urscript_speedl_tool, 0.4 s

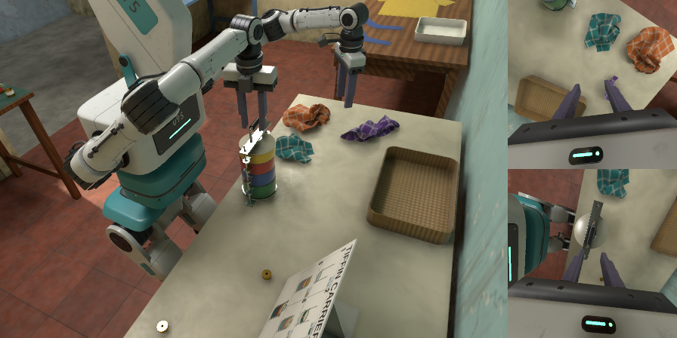R -35 554 811, 0 100 0, 95 0 -30, 40. L 256 608 1008, 0 100 0, -16 0 99, 60. Base. Camera 855, -4 66 75, 100 6 0

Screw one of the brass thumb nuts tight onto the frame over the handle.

speedl(in_tool([-0.187, 0.057, 0.031, -0.02, 0.00, -0.53]), a=5) # right
rq_move(169) # right
speedl(in_tool([0.000, 0.000, 0.000, 0.00, 0.00, 0.00]), a=5) # left
rq_move(136) # left
set_base([0.000, 0.000, 0.000])
